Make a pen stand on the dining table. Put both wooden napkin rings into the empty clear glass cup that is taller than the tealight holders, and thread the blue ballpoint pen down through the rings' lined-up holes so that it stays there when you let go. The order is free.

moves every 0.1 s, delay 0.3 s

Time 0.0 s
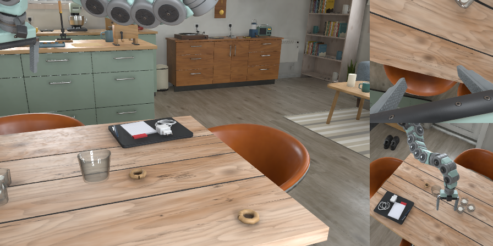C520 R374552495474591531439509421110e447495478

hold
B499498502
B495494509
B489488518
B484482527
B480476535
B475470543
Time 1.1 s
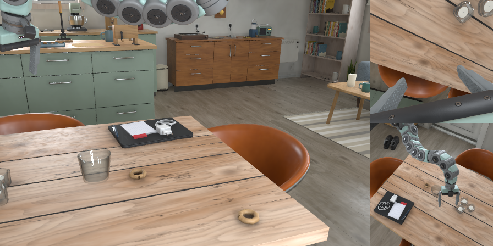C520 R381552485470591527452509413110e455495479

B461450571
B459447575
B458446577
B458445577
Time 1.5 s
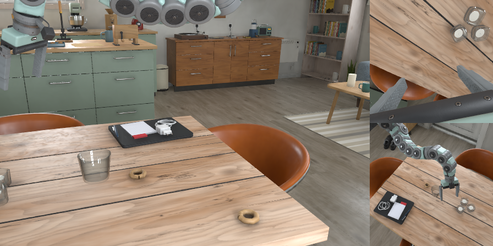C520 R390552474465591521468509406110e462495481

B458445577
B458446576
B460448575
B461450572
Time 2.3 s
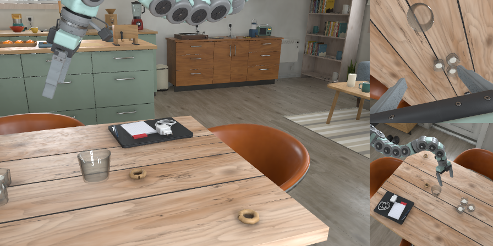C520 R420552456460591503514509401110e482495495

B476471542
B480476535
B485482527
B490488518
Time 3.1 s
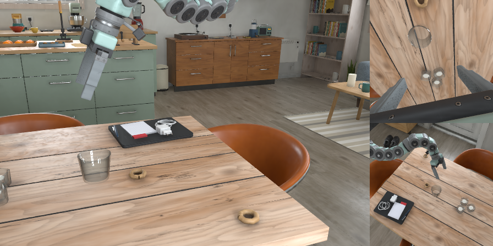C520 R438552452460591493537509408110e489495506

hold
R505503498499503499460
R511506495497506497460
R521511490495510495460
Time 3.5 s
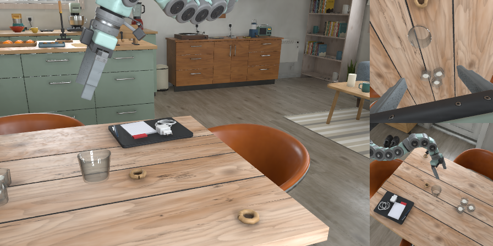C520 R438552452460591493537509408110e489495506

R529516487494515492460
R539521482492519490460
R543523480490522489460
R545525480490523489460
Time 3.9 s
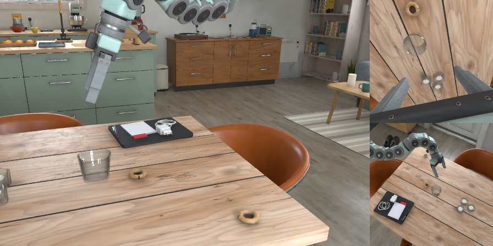C520 R444556449464593493526502404095e491496505

R545524480490523488460
R546523480489523488464
R545523482489523489500
R546523482489523488500
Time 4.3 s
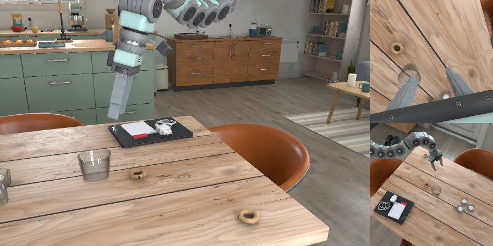C520 R462566440476597489493487401059e497501500

R546522481489523488500
R546522482489523488500
R547523483489523488500
R546524485489523488500
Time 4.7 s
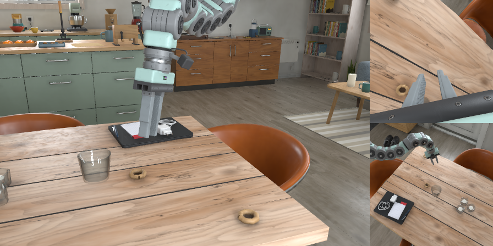C520 R482576432487597480457476413028e502508500

R546523485489523488500e520524512
R546521485488523489500e522523512
R546521485488523489500e525524513
R546523487489523488500
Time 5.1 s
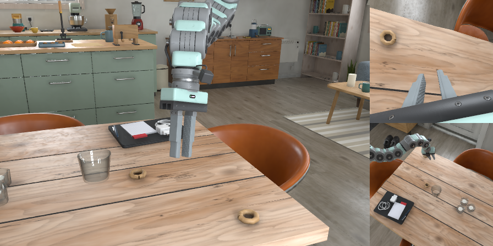C520 R502586425495595468426475437028e510518502

R546521486488523488500
R545521487488523489500
R545523490489523489500
R540520491490521490500
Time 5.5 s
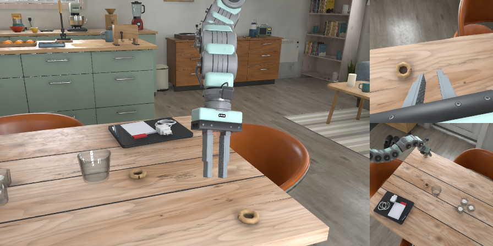C520 R521596418497589455406482471028e521527506

R534516493491518492500
R524511495493512494500
R515508497495508497500
R506504498497504499500
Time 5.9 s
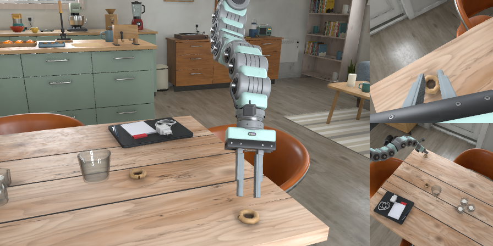C520 R540605413493583444400495504028e537536509

hold
hold
hold
R498507501
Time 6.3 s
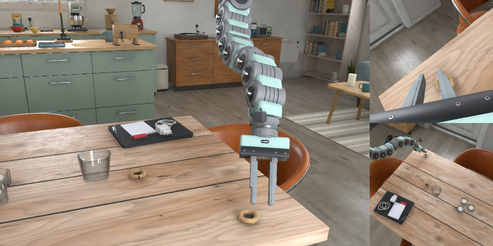C520 R546608412491580440401500515028e544538510

R496514503500501500500
R496518504500502500500
R498519502
R499515501
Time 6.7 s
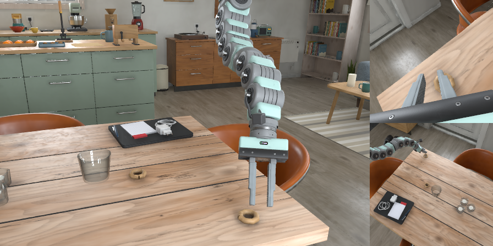C520 R545610412491580440401500515028e544539510

R500508500
R500504500
hold
hold
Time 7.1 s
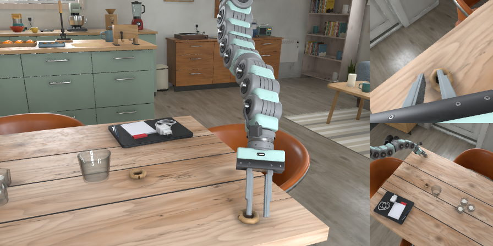C520 R544617413490580440401500517028e545540510

R500499500500500500492
hold
hold
hold
hold
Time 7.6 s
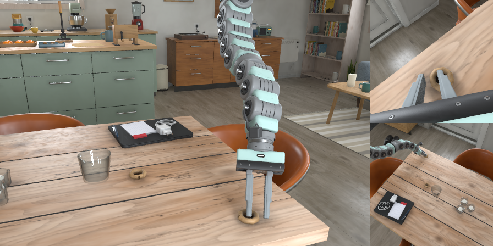C520 R544617413490580440401500517028e545540509

R500500500500500500492
hold
R500501500500500500494
hold
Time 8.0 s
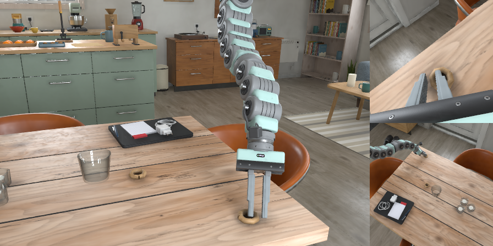C520 R544617413490580440401500517015e545540509

R500501500500500500495
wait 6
R499496500
R498490501500501499500
R492481501500502499500
R485475503501503499500
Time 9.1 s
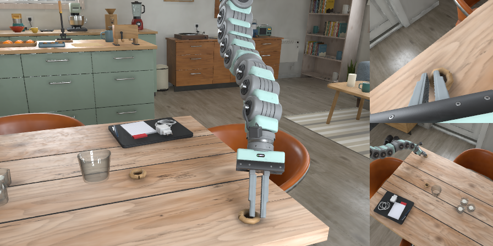C520 R544617413490580440401500517013e545540510

R474471506501506498500
R466469509501508497500
R460469510501509496500
R456472511501510495500
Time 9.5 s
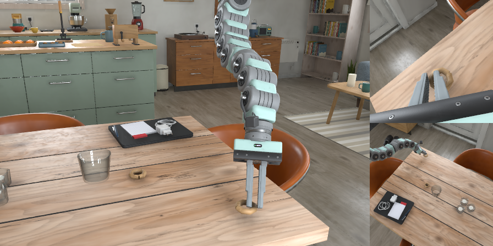C520 R541609414489580441402501519013e542540512

R452478514501510495500
R451484515501510496500
R449491516501510496500
R448495517501510495500
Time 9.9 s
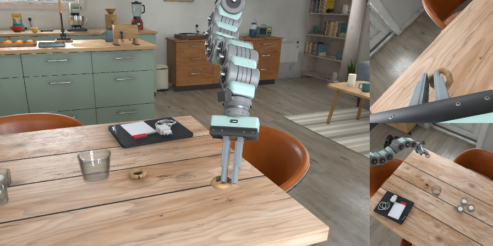C520 R524596419486581443405506532013e531537516

R447499519501510495500
R448500520501511496500
R448501521501511496500e470496513
R449501522501510495500
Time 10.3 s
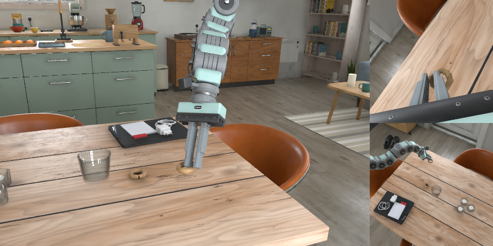C520 R503591426484583446412512545013e518536521

R448500524501510496500
R450500524501510496500
R450501525501510496500
R450500525501510496500
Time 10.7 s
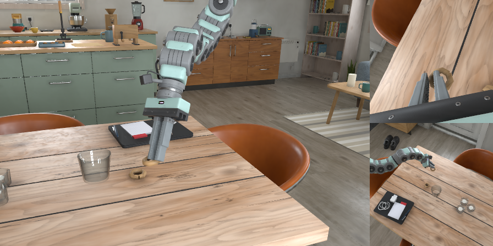C520 R481591436481585450421517559013e505534527

R451499527501510496500
R453498527501510496500
R458499525501509496500
R465500522501508497500
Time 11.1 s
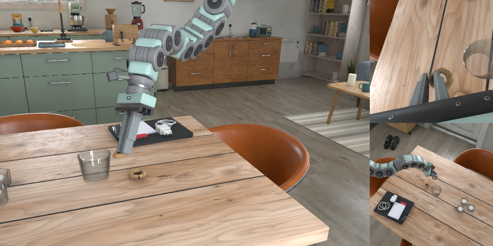C520 R460592447480586454432521570013e494533532

R475500517501506498500
R484501511501504498500
R493500505
R498500501
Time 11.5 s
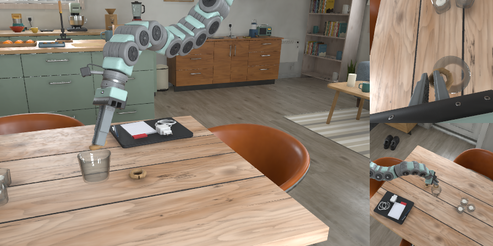C520 R441591458479588457443524579013e485530537

hold
hold
R501506499
R502514499
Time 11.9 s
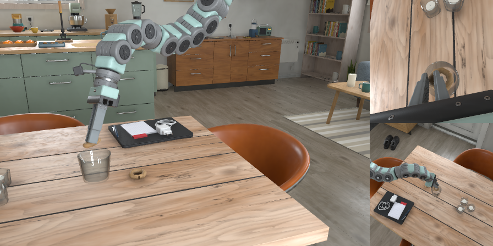C520 R437591461479589459446525581013e482529538

R502522498
R502527498
R501530499
R501530500499500501500
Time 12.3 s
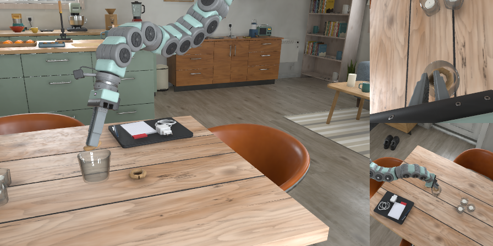C520 R438594461479589459447525581013e483530537

R500524499
R500519500
R499511500
R500508501500500500510
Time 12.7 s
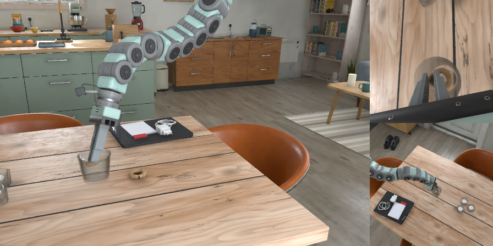C520 R438607460479589459446525581013e485535535

R500504501500500500504
hold
hold
hold
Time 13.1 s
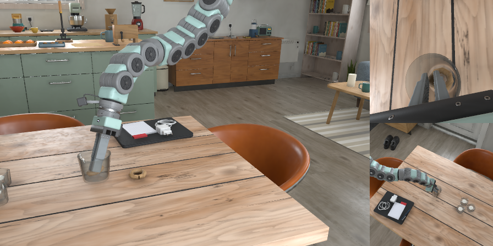C520 R438613460479588458446525580013e486537534

hold
hold
hold
hold
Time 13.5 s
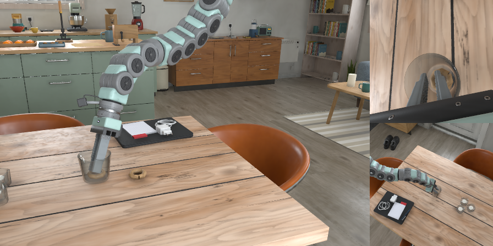C520 R438613460479589459446525581017e486537534

R500494500
R500488500
R500479500
R502473501
R507470500500498502500
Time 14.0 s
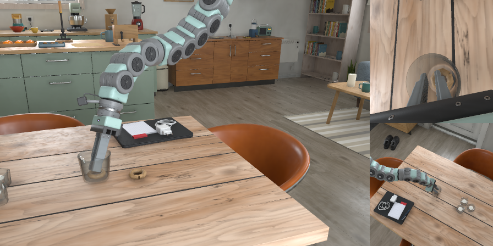C520 R438611460479588458446525580017e486536535

R516475501501497504510
R529484503501495507500
R539495504501493510500e524509520
R545507506502491512500
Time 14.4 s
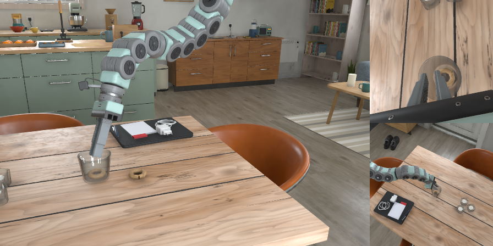C520 R441598460476588458444523580017e487534539

R546515506502490513500
R541520505501491512500
R532522504501493511500
R521519503501495508500
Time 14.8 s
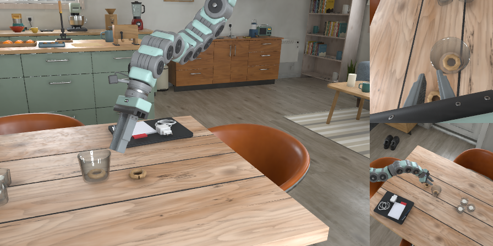C520 R457598462468585457433512574027e496537545

R513513501500496505500
R506507502
hold
hold
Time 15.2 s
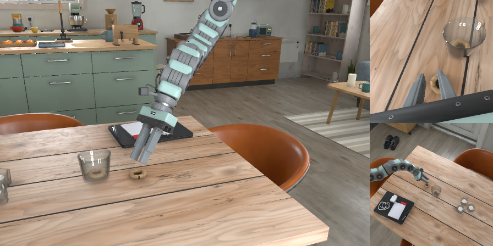C520 R469607463460580455426501567027e507544550

hold
R499504499500503500500
R498508498500507500500
R499511496500510500500
R499513496500511500500
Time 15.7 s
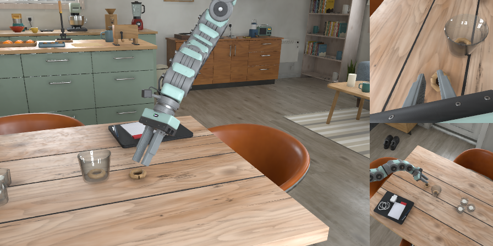C520 R470608463460580455425500566027e508545552

R499514497500508500500
R500512499
R500509500500501500500
R500507501
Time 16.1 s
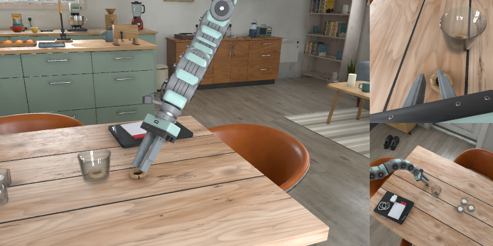C520 R469613462455580460434500575027e513547546

R500504501
hold
R501501501500500500492
hold
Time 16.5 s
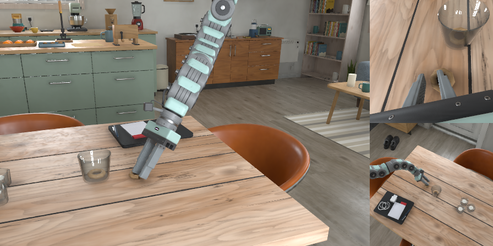C520 R469617462453580462437500577027e515549544

hold
hold
hold
R500500500500500500492
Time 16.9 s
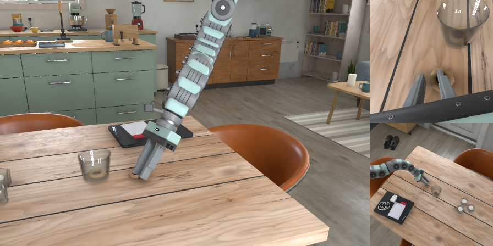C520 R469617462453580462437500577027e515549544

hold
R500501500500500500494
hold
R500501500501500500494
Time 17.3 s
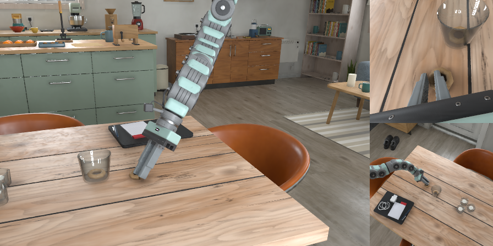C520 R469617462453580462437500577015e515549544

hold
hold
hold
R500496500
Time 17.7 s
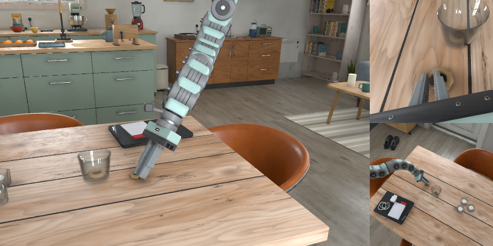C520 R469617462453580462437500577013e515549544

R499490500
R496481499499500499500
R493473498499501498500
R488465498499502496500
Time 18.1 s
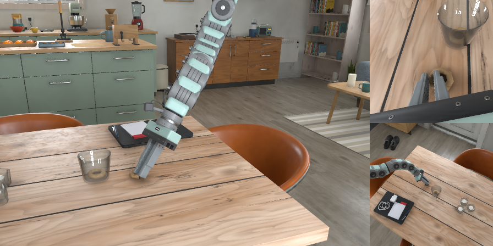C520 R469616462453580462437500577013e515549543

R483461497498502495500
R476463496498502494500
R471470497498503493500
R465478496498503492500
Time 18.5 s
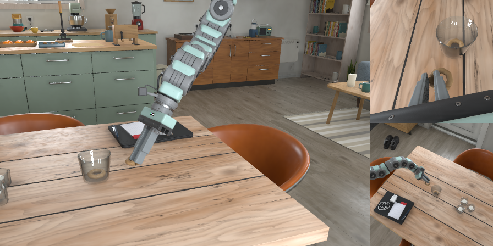C520 R466604462456581462438504578013e511545544

R461487496498502493500
R460493496498502494500
R465499499498502494500
R474499499498502496500
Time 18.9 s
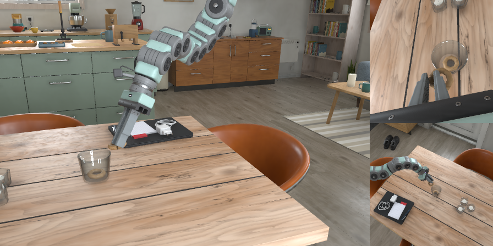C520 R453592461463584460442513580013e500538542

R484500500
R493499500
R497498499500500500500
hold
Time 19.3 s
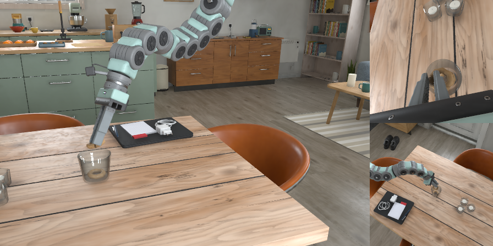C520 R440592460469586459445519582013e490534539

hold
R500500500
R500501500
R500508500
